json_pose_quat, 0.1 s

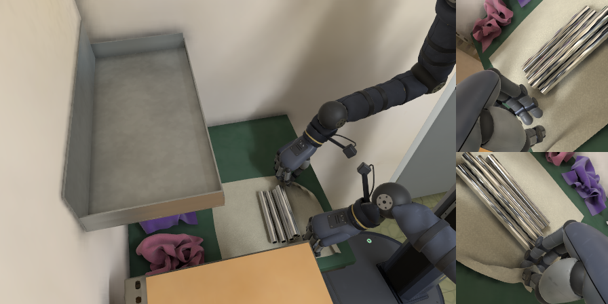R 381 -213 14, 1 0 -100, 98 19 1, 0, tips 16 47 121, 23 56 125, 4 55 124, -12 53 121, -27 55 109. L 392 -17 29, 0 1 -100, -97 26 1, 8, tips 15 -35 124, 22 -59 126, 4 -58 125, -12 -59 121, -28 -60 109. Camera 713 286 818, -18 -62 -76, -96 28 -1
{"right": {"position": [0.381, -0.213, 0.014], "rotation": [0.002, 0.637, 0.771, 0.002], "gripper": 0.000, "thumb": [0.016, 0.047, 0.121], "index": [0.023, 0.056, 0.125], "middle": [0.004, 0.055, 0.124], "ring": [-0.012, 0.053, 0.121], "little": [-0.027, 0.055, 0.109]}, "left": {"position": [0.392, -0.017, 0.029], "rotation": [0.001, -0.608, 0.794, 0.004], "gripper": 0.008, "thumb": [0.015, -0.035, 0.124], "index": [0.022, -0.059, 0.126], "middle": [0.004, -0.058, 0.125], "ring": [-0.012, -0.059, 0.121], "little": [-0.028, -0.060, 0.109]}}

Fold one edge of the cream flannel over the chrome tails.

{"right": {"position": [0.381, -0.211, 0.010], "rotation": [0.000, 0.637, 0.771, 0.000], "thumb": [0.020, 0.070, 0.108], "index": [0.020, 0.040, 0.118], "middle": [0.004, 0.050, 0.121]}, "left": {"position": [0.384, -0.014, 0.030], "rotation": [0.001, -0.612, 0.791, 0.004], "gripper": 0.021, "thumb": [0.015, -0.029, 0.124], "index": [0.021, -0.065, 0.126], "middle": [0.004, -0.065, 0.125], "ring": [-0.012, -0.066, 0.121], "little": [-0.028, -0.067, 0.109]}}
